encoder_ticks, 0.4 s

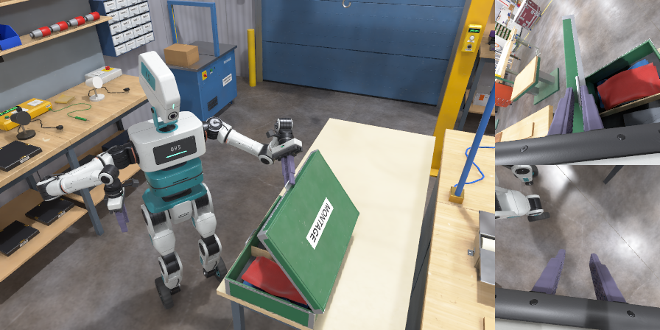R joints 91 76 -69 127 -76 108 -17, 331 -320 267, 0 0 -100, 94 -34 0, 45. L joints 62 37 -7 92 -119 91 -53, 639 293 430, 74 -41 -53, -67 -43 -60, 14. Torso joints 396. Base. Camera 1574 -398 1319, -72 39 -57, 50 86 -4
3087,2909,1266,3489,1185,3271,1857,45,2752,2464,1965,3094,696,3089,1441,14,396,0,0,2048

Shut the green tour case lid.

3087,2908,1266,3490,1185,3272,1858,45,2620,2488,1997,3261,679,3040,1461,13,396,0,0,2048
